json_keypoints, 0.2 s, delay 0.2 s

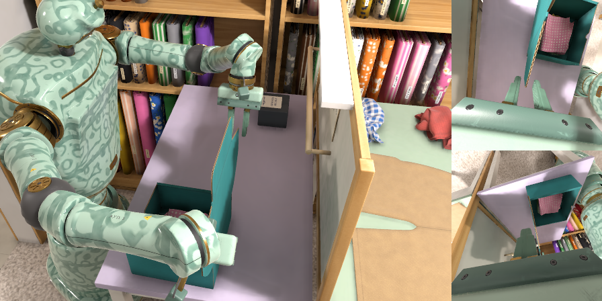R 569 -437 310, 1 56 -83, -100 3 0, 0. L 563 -34 272, -2 -27 -96, -100 5 0, 26. Base. Camera 671 -868 944, -12 74 -66, 99 17 0
{"right": {"points": [567.6, -503.7, 409.7, 579.4, -437.2, 310.0, 559.4, -436.5, 310.1]}, "left": {"points": [564.9, -1.9, 387.2, 540.3, -32.7, 271.6, 585.9, -34.8, 271.5]}, "base": [0.0, 0.0, 0.000]}

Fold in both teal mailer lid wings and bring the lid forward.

{"right": {"points": [566.1, -487.8, 367.2, 578.5, -420.6, 268.0, 558.2, -419.9, 268.0]}, "left": {"points": [565.0, -9.5, 357.1, 542.2, -41.1, 241.8, 582.9, -43.1, 241.5]}}
